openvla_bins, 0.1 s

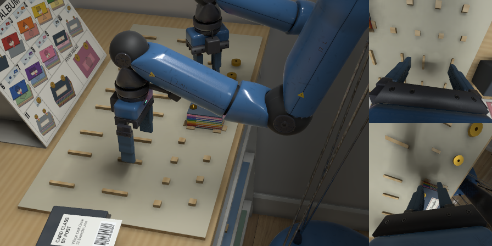R 57 -127 1541, 2 79 61, 95 -20 23, 34. L -100 39 1306, 2 79 61, -31 59 -75, 94. Base. Camera 918, -2 -79 -61

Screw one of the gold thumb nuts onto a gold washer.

141 115 145 128 138 136 93 128 128 128 128 128 128 255 128 128 128
